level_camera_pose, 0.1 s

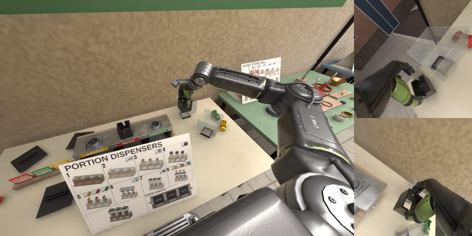R 41 382 509, 0 100 0, -38 -1 93, 51, tips 15 12 125, 24 77 125, 6 77 126, -10 42 56, -22 42 51. L -704 519 -125, 0 100 -1, 100 0 2, 70, tips 15 -5 124, 24 -89 126, 7 -90 125, -10 -40 66, -21 -39 59. Base. Head -21 45. Camera 615, 0 70 71, 100 0 0
R510595377500600500462499593051t500500500i500500500m500500500r500500500l500500500 L324630219500600499600500502070t500500500i500500500m500500500r500500500l500500500 B500500500 E500500

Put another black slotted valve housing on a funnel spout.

R499596371499600500462500593036t501524496i499488498m499486497 Lr500500499
